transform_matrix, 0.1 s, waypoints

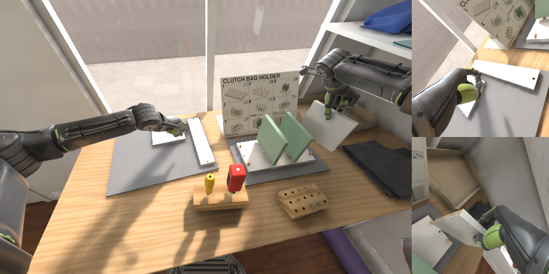R 565 -486 231, -29 -13 -95, 41 -91 0, 11, tips 15 30 125, 23 55 126, 7 56 125, -10 42 56, -22 42 51. L 536 123 127, 0 0 -100, -94 34 0, 0, tips 32 -78 94, 29 -110 121, 5 -40 64, -10 -37 59, -22 -37 55. Base. Head 0 47. Camera 104 -1 606, 68 0 -74, 0 -100 0
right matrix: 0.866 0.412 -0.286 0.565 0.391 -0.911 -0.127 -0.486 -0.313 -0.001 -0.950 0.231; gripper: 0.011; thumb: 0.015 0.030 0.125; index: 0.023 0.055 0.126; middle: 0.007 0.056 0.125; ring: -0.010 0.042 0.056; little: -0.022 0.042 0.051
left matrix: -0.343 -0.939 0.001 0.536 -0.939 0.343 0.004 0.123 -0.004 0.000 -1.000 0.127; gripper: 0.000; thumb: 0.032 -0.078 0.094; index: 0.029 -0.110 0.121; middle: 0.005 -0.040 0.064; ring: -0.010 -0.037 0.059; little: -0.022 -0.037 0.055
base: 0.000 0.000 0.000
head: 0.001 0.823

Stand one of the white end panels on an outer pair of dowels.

right matrix: 0.925 0.230 -0.303 0.587 0.218 -0.973 -0.072 -0.489 -0.311 0.000 -0.950 0.199; gripper: 0.000; thumb: 0.016 0.046 0.119; index: 0.021 0.044 0.121; middle: 0.005 0.049 0.122; ring: -0.010 0.043 0.056; little: -0.021 0.041 0.051
left matrix: -0.343 -0.939 0.001 0.536 -0.939 0.343 0.002 0.123 -0.003 0.000 -1.000 0.127; middle: 0.006 -0.040 0.064; ring: -0.010 -0.038 0.059; little: -0.022 -0.037 0.056
head: -0.001 0.822
